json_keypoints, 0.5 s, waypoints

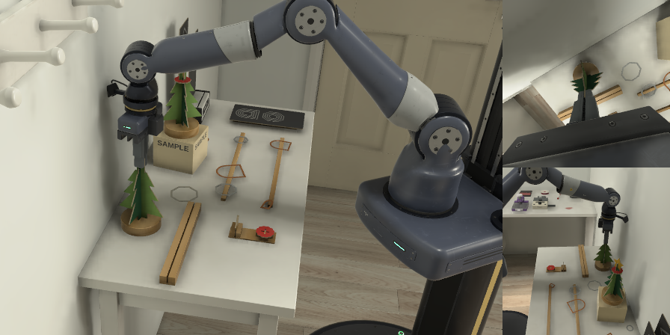R 605 -279 168, 1 -1 -100, -71 -70 0, 2. Base. Camera 960 840 867, -42 -75 -52, -89 45 8
{"arm": {"points": [603.7, -277.7, 287.8, 612.8, -270.9, 167.8, 597.1, -286.2, 167.8]}, "base": [0.0, 0.0, 0.000]}

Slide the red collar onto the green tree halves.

{"arm": {"points": [603.8, -277.0, 292.9, 618.8, -264.4, 173.0, 591.1, -291.6, 172.9]}, "base": [0.0, 0.1, 0.000]}
